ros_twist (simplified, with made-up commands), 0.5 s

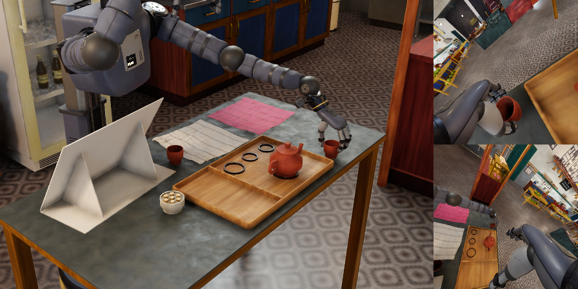R 430 -156 1351, 3 3 -100, 70 71 5, 96, tips 15 -12 123, 21 106 124, 4 106 125, -13 107 122, -28 104 102. L 786 189 841, 6 -1 -100, -97 24 -6, 51, tips 15 -13 124, 21 -78 125, 4 -78 125, -13 -75 122, -27 -77 109. Base. Camera 1082 -1489 1710, -36 81 -46, 92 40 0

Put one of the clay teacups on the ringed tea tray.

right_twist: {linear: {x: 0.000, y: 0.000, z: 0.000}, angular: {x: 0.00, y: 0.00, z: 0.00}}
right_gripper: {position: 0.096}
right_thumb: {thumb_x: 0.000, thumb_y: 0.000, thumb_z: 0.000}
right_index: {index_x: 0.000, index_y: 0.000, index_z: 0.000}
right_middle: {middle_x: 0.000, middle_y: 0.000, middle_z: 0.000}
right_ring: {ring_x: 0.000, ring_y: 0.000, ring_z: 0.000}
right_little: {little_x: 0.000, little_y: 0.000, little_z: 0.000}
left_twist: {linear: {x: 0.001, y: 0.000, z: 0.056}, angular: {x: 0.00, y: 0.00, z: 0.00}}
left_gripper: {position: 0.034}
left_thumb: {thumb_x: -0.001, thumb_y: -0.009, thumb_z: -0.002}
left_index: {index_x: 0.000, index_y: 0.010, index_z: -0.001}
left_middle: {middle_x: 0.000, middle_y: 0.008, middle_z: -0.001}
left_ring: {ring_x: 0.000, ring_y: 0.005, ring_z: 0.000}
left_little: {little_x: 0.000, little_y: 0.005, little_z: 0.000}
cmd_vel: {linear: {x: 0.000, y: 0.000}, angular: {z: 0.000}}
